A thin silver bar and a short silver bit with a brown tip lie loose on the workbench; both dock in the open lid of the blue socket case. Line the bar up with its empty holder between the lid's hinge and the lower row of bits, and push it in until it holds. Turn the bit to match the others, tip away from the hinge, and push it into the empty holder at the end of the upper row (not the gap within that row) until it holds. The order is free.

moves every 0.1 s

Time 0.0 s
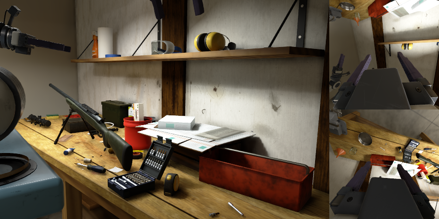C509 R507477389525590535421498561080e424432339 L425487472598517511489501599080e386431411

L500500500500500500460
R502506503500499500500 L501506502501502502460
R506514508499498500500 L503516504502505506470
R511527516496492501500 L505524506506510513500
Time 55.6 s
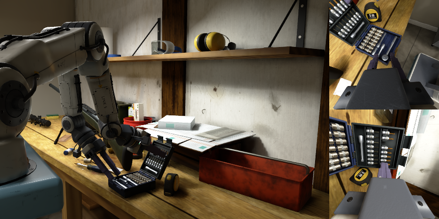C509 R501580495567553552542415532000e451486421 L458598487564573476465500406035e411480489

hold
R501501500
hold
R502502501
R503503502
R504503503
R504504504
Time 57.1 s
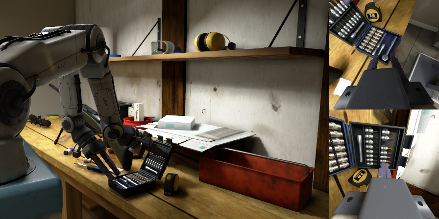C509 R502581496567553552542415532000e452488421 L458598487564573477465500406035e412480489

R500502500500500500530 L497508498
R496498496 L497505498
R489492490 L496499499
R481483485 L493492500
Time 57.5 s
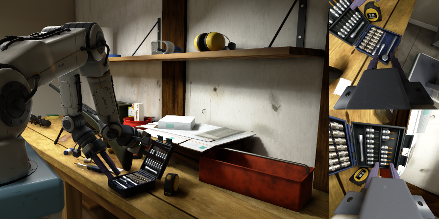C509 R501580495567553552542415532030e451486421 L457598487563574476465500406035e411479489

R474473480 L488482502
R471468478 L483473506
R472467478 L480470508
R476470481 L479471508
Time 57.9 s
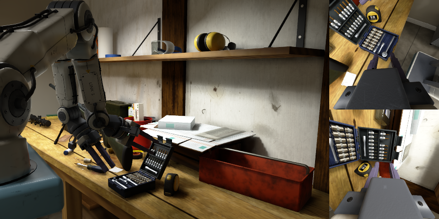C509 R492570488567553553542415532030e446475417 L452590489562575477465500406035e407472487

R482477486 L483477506
R488485491 L487484504
R493492495
L497496501
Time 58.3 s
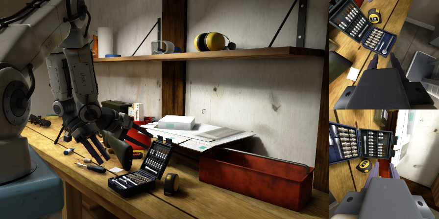C509 R488565485567553552542415532030e442469414 L448585490562575477465500406035e402467485

hold
hold
hold
hold
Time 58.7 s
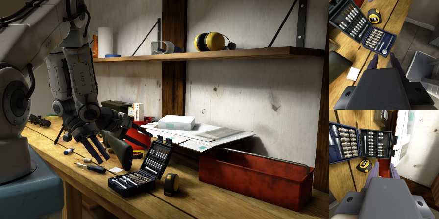C509 R488565485567553552542415532030e442468413 L448585490562575476465500407035e402467484

hold
hold
hold
hold
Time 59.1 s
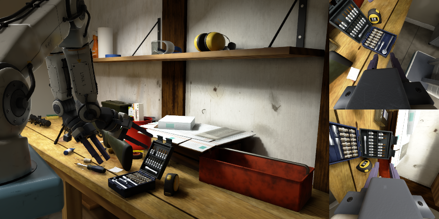C509 R488565485567553552542415532030e442468413 L448585490562575476465500407035e402467484

done
